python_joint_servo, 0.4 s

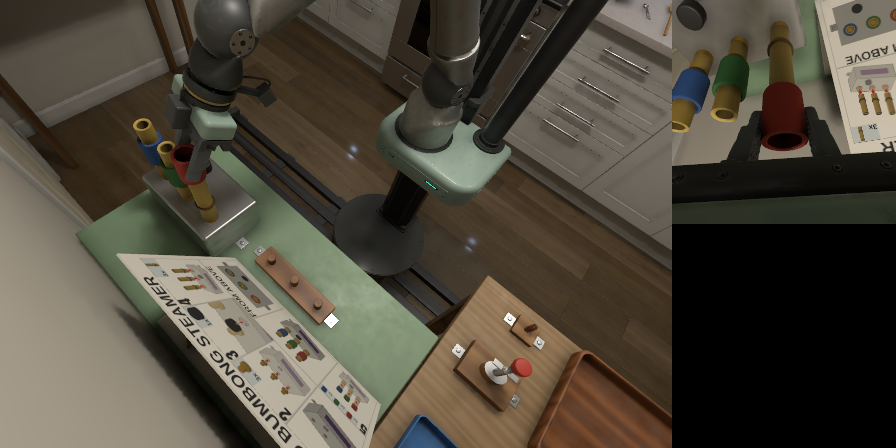R joints 20 19 7 93 -4 40 2, 632 -146 263, 46 -11 -88, 23 97 0, 42. Torso joints 510. Camera 759 230 713, -42 -26 -87, -68 73 11
arm.servo_j([0.343, 0.327, 0.127, 1.626, -0.066, 0.703, 0.042])
arm.gripper.move(0.042)
torso.move(0.510)

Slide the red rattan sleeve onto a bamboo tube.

arm.servo_j([0.340, 0.343, 0.123, 1.662, -0.070, 0.651, 0.046])
arm.gripper.move(0.032)
